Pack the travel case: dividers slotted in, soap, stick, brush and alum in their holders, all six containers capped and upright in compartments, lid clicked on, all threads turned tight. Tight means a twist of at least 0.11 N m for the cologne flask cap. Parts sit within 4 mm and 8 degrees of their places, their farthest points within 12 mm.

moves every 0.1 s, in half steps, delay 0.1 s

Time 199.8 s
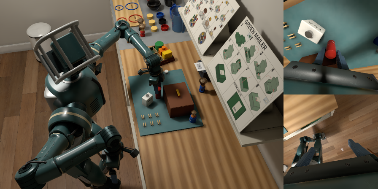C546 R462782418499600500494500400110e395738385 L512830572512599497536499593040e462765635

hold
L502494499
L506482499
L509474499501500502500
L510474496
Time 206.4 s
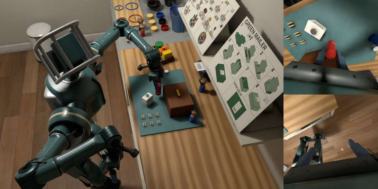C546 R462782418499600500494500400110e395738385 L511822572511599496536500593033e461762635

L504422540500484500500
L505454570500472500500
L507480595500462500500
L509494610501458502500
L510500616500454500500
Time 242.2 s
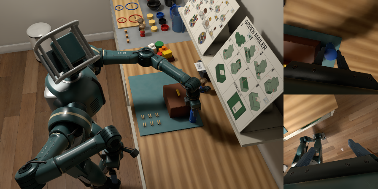C546 R462782418499600500494500400110e395738385 L557827527512599503516501401037e495769575

L500500500500500500512
hold
hold
hold
L500498500
L503492501
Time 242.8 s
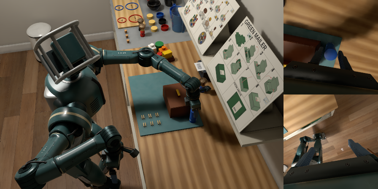C546 R462782418499600500494500400110e395738385 L557827527512599503516501401049e495769575

L504484502
L506476501
L508472502
L507476500
L504486500
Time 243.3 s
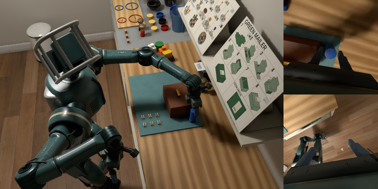C546 R462782418499600500494500400110e395738385 L559822527512599503516501401049e495766574

hold
hold
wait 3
L500500500500500500470
hold
hold
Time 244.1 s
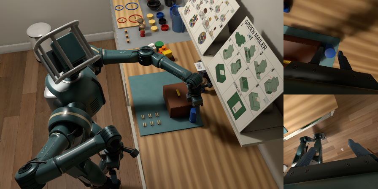C546 R462782418499600500494500400110e395738385 L559820527512599503516501401044e495765573

hold
hold
hold
hold
L500506500
L498514501
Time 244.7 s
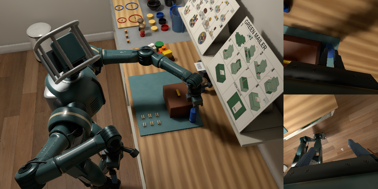C546 R462782418499600500494500400110e395738385 L559820527512599503516501401019e495765573

L498522501
L498528501
L500538500
L501544502
L499546503
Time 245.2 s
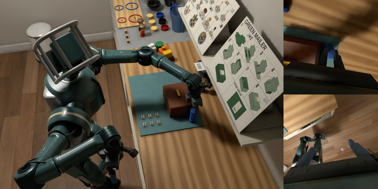C546 R462782418499600500494500400110e395738385 L559821527513599503516500401019e495766574

L498540501
L499530503
L501516502
L501504502
L500496500
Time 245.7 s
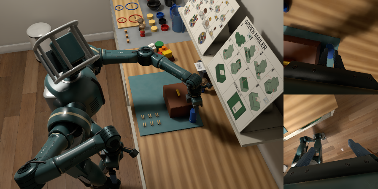C546 R462782418499600500494500400110e395738385 L559822527512599503516501401019e495766573

L498494501
hold
L500498500
hold
L499498498500502500533
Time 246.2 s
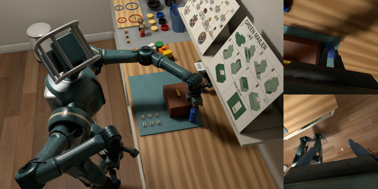C546 R462782418499600500494500400110e395738385 L559821527512599503516501401019e495766574

L494494499
L493492500
L490496499
L490504499
hold
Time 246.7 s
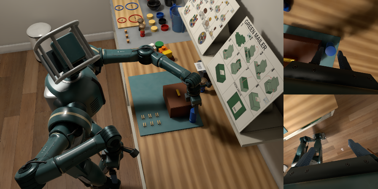C546 R462782418499600500494500400110e395738385 L557820527512599503515501401051e495765575

hold
hold
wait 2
L499506498500498500500
L501514497
L502524499
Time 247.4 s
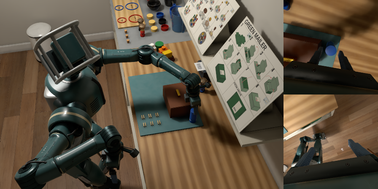C546 R462782418499600500494500400110e395738385 L557820527512599503516501401052e495766576

L500530500
L498524501
L500514500
L501506502
L500504500
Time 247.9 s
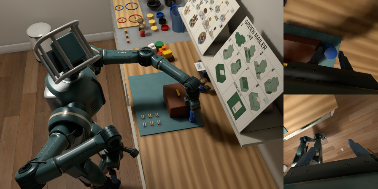C546 R462782418499600500494500400110e395738385 L557826526512599503516501401052e495768575

hold
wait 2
L500500500497500499460
L500500500497500499460
L500500500500500500460
L500500500500500500460
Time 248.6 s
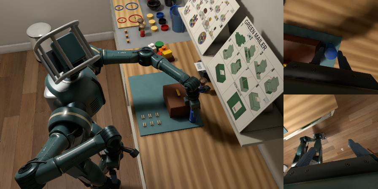C546 R462782418499600500494500400110e395738385 L557826527512599502516500401041e495769576

L500500500
L500500500500500500500
L500492500
L500476500
L500446500
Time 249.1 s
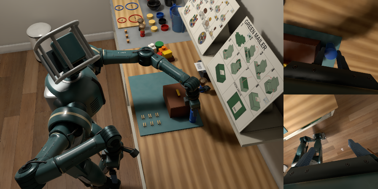C546 R462782418499600500494500400110e395738385 L557826527512599502516500401037e495768576

L499412503
L496390512500496500500
L491388527500490500500
L484406550500480500500
L477432573501472502500
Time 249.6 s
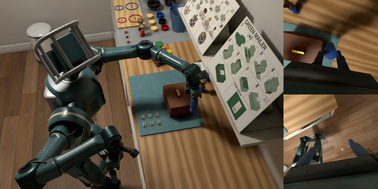C546 R462782418499600500494500400110e395738385 L556807528512599502518500402037e495757579

L470460592501464502500
L467480603501460502500
L464492609500458500500
L464496609498458501500
L463498607498456501500
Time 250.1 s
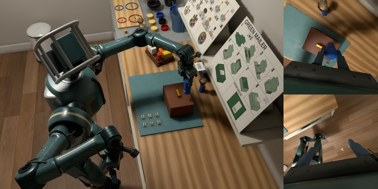C546 R462782418499600501494500400110e395738385 L549794550511599506546500411037e489753600

L465500606501456502500
L463500607501458502500
L464500609501458502500
L464500609500458500500
L466500608500458500500
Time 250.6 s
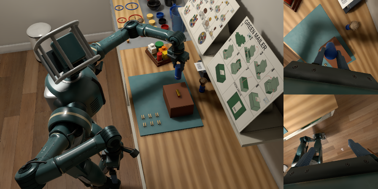C546 R462782418499600501494501400110e395738385 L539793581507599509579500439037e476755621

L465500606500458500500
L463500607501458502500
L463502607501456502500
L463502607500456500500
L465502606500458500500
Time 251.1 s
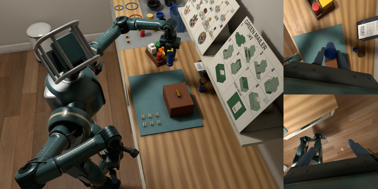C546 R462782418499600501494500400110e395738385 L529794610503599511596500473037e462757634

L464502609500458500500
L465502606500458500500
L463504607500458500500
L465510606501458502500
L465520604501458502500
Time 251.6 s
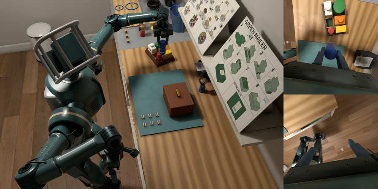C546 R462782418499600500494500400110e395738385 L519794638499599511599500512037e448760642

L469540594502462499500
L474566577502470499500
L481580554500478500500
L490582530500488500500
L496568512
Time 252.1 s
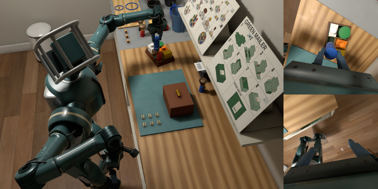C546 R462782418499600500494500400110e395738385 L512807660495599510591501542037e441763645

L498548501
L501524497
L502510499
L500502500
hold
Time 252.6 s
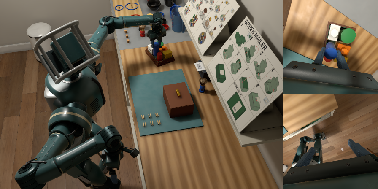C546 R462782418499600500494500400110e395738385 L511818662495599510590500543037e440765645

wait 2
L500500500
L501504502
L501508502
L500510500
L500510500
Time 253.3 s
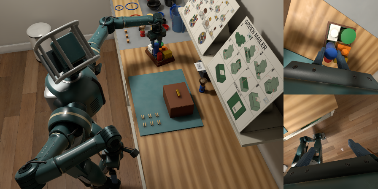C546 R462782418499600500494500400110e395738385 L511820662495599510590500543037e440765645

L500512500
L500512500
L500512500
L500510500
L500510500
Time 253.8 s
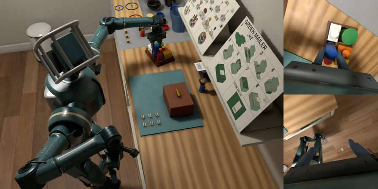C546 R462782418499600500494500400110e395738385 L511823662495599510590500543037e440766645

L500512500
L500512500
L500512500
L502510499
hold
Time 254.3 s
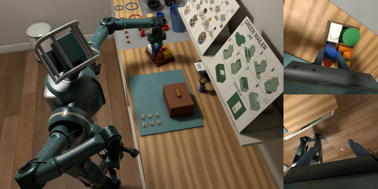C546 R462782418499600500494500400110e395738385 L511826662495599510590500543037e440766645

L500502500
hold
hold
L500500500500498500512
Le501494502
L500500500500500500500
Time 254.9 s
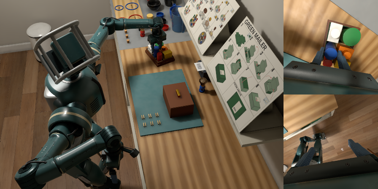C546 R462782418499600500494500400110e395738385 L511826662495599510590500544046e440766645

hold
L500498500
L500484500
L500464500
L501440494
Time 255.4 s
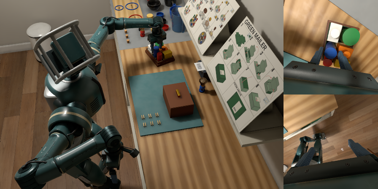C546 R462782418499600500494500400110e395738385 L511824662495599510590500544049e440765645

L505424485500502500500
L513428452500504500500
L523444415497506499500
L530462388497508499500
L531474375497510499500e537488484
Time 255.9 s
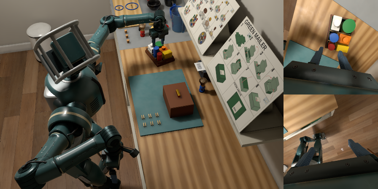C546 R462782418499600500494500400110e395738385 L515808649496599509591500541049e442763645

L532486370496510500500e545488482
L534490369494508499500e554490476
L534496369494508499500
L534498369494510499500
L532502370494510499500
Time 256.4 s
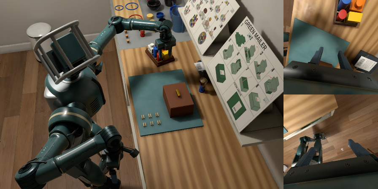C546 R462782418499600500494500400110e395738385 L524805615498600507594500533049e454761639

L532504370494510499500
L534508369494510499500
L534510369496510498500e570492438
L533514371497510499500e565498434
L532518377496510500500e562502429
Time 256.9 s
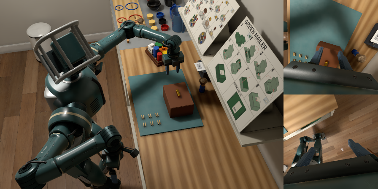C546 R462782418499600500494500400110e395738385 L532806581499600504597500524049e472760626

L527526392494508499500
L523528411496506498500
L514528442
L508524471
L504516491
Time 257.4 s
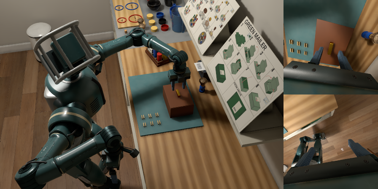C546 R462782418499600500494500400110e395738385 L538813558500600501598500519049e485762610

hold
L500500500500502500500
hold
hold
L498508501500500500481
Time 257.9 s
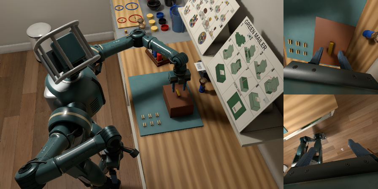C546 R462782418499600500494500400110e395738385 L539814557500600501598500518049e485763609

L497516499
L498528501
L500534500497500499500
L500530500
L500520500500500500500
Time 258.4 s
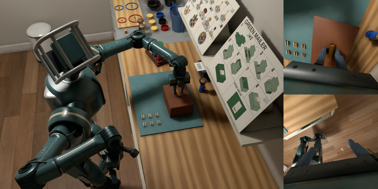C546 R462782418499600500494500400110e395738385 L538820557500600500598500518030e485765610

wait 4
L500500500
hold
hold
L500500500500500500470
hold
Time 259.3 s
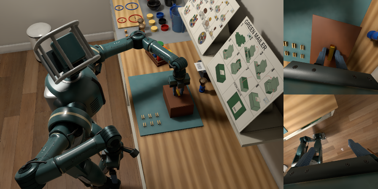C546 R462782418499600500494500400110e395738385 L538822557500600500598500518030e485766610

hold
hold
hold
hold
L500490500
L500472500
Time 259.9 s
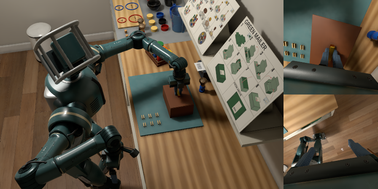C546 R462782418499600500494500400110e395738385 L538822557500600500598500518014e485766610

L499450510500490500500
L495432529500476500500
L490428548500460500500
L487434562500446500500
L487444571500436500500
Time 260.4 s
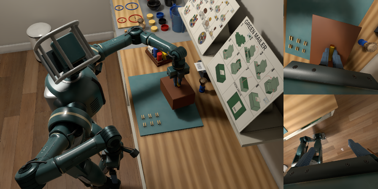C546 R462782418499600500494500400110e395738385 L537809563500600500594500533014e483761613

L486452577500432500500
L486460579500430500500
L486464579500430500500
L486468579500430500500
L486470579500430500500
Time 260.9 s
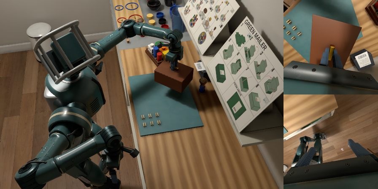C546 R462782418499600500494500400110e395738385 L533796585500600500552500585014e473757625

L486474579500430500500
L486474579500428500500e464492529
L486476579500428500500e466492525
L484478578501430502500e467494523
L486482572500436500500e472496520
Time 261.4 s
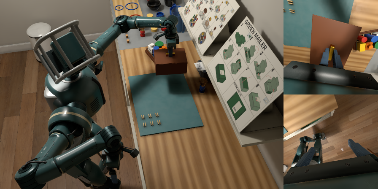C546 R462782418499600500494500400110e395738385 L529790606500600500490500599014e463756633

L489484563500444500500e474496516
L490488548500458500500
L493492530500472500500
L498494515500486500500
hold
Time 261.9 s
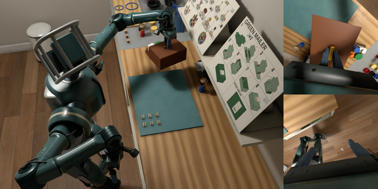C546 R462782418499600500494500400110e395738385 L526787618500600500453501588014e457755637

L500498500
hold
hold
hold
L500486507500494500500
L496472517500484500500
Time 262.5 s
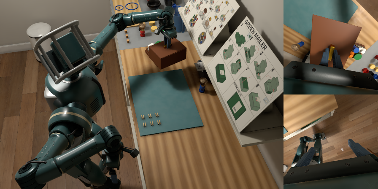C546 R462782418499600500494500400110e395738385 L526787619500600500451500587014e457755637

L493464535500470500500
L491464550502456499500
L490468560502448499500
L488474561500446500500
L487482562500446500500
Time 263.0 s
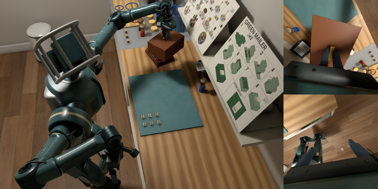C546 R462782418499600500494500400110e395738385 L525779629501600500427500568014e456753638

L488486564501444502500
L488490564501444502500
L489492563502444499500
L489494563502444499500
L488498564500444500500
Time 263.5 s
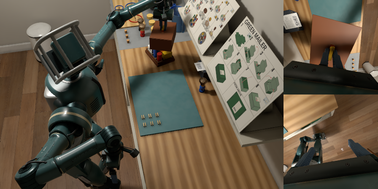C546 R462782418499600500494500400110e395738385 L521776647500600501402500519014e454752639

L487502562500446500500
L488508564500446500500
L488518561501446502500
L490534556501450502500
L494558539502464499500
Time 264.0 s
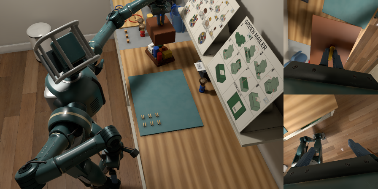C546 R462782418499600500494500400110e395738385 L518778663499600500405499469014e454752639

L495580522502480499500
L498596508
L499600503
L499594498e483522510
L499584498e484518508
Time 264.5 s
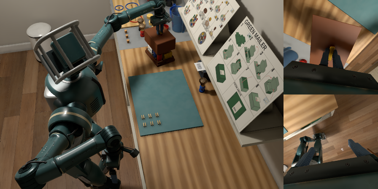C546 R462782418499600500494500400110e395738385 L517801668499600501410500457014e449760642

L499560498e493512504
L499538498
L500516500
hold
hold
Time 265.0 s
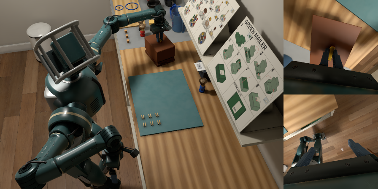C546 R462782418499600500494500400110e395738385 L517813668499600501410500457014e446763643

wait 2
L499502498497498499500
L499508498
L500512500
L500510500
L500510500
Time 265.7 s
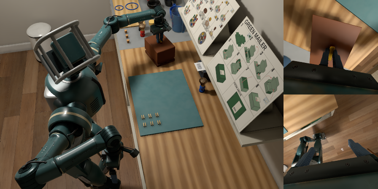C546 R462782418499600500494500400110e395738385 L517815668500600500410500456014e446763643

L500508500
L500504500498500501500
hold
hold
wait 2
L499510498
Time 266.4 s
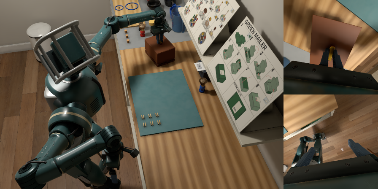C546 R462782418499600500494500400110e395738385 L517817668499600500410499456014e447764643

L497520499
L498528501
L498528501
L498534501
L498540501
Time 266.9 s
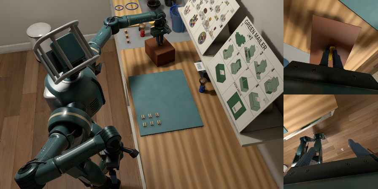C546 R462782418499600501494501400110e395738385 L517819668500600500410500456014e447764643

L496542500
L496536500
L497524502
L497512502
L497500502
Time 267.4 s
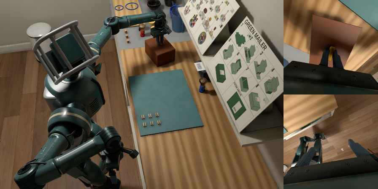C546 R462783418499600501494501400110e395738385 L517820667500600500410500456014e447765643

L497490502
L496488500
hold
L499488498
hold
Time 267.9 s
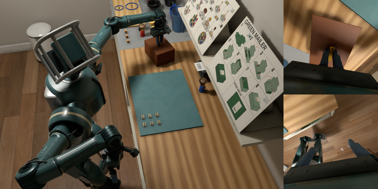C546 R462782419499600500494500400110e395738385 L517820668499600499410499456014e446765643

hold
hold
L499496498500500500500
hold
hold
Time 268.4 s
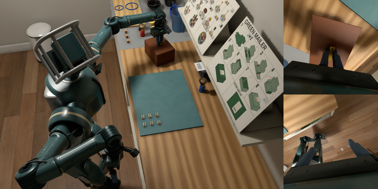C546 R462782419499600500494500400110e395738385 L517820668499600499410499456014e447765643

hold
L499498498500500500500
hold
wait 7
L500500500500500500520
hold
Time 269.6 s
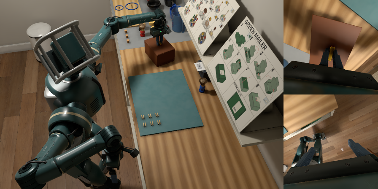C546 R462782418499600500494500400110e395738385 L517820668500600500410499456014e446765643

hold
hold
hold
hold
L500490500
L502472499
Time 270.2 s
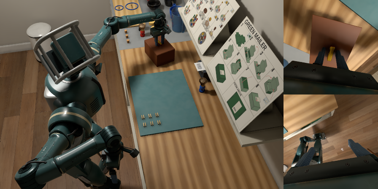C546 R462782418499600500494500400110e395738385 L517820668500600500410500456034e446765643

L497448499
L486428497
L465422496
L435432490
L415452489
